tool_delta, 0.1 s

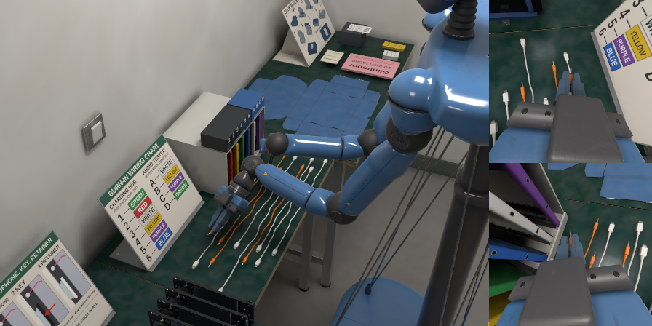R 88 1309 1756, -6 65 76, 100 8 2, 8. L -102 1302 1335, -54 65 -53, -70 0 71, 8. Base. Camera 1395, 0 62 79, 100 1 0

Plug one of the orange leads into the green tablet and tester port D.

R520508479508500486492 L493493453488501512492 B500500500
